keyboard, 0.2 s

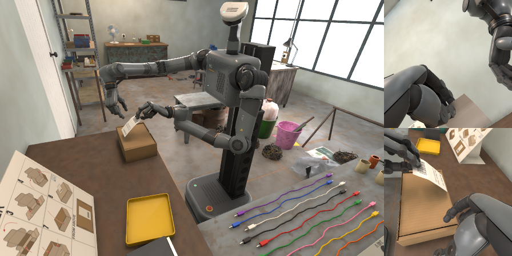R -355 473 969, 37 91 18, -13 25 -96, 32, tips 17 13 123, 26 79 125, 6 44 75, -13 40 66. L -238 435 853, -79 45 -43, 39 90 21, 0, tips 17 -40 122, 24 -53 124, 6 -53 124, -14 -43 56. Base. Camera 614, 2 49 87, 100 -4 0

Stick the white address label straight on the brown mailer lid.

R> x1 L> a11 f5 w23 k2 j3
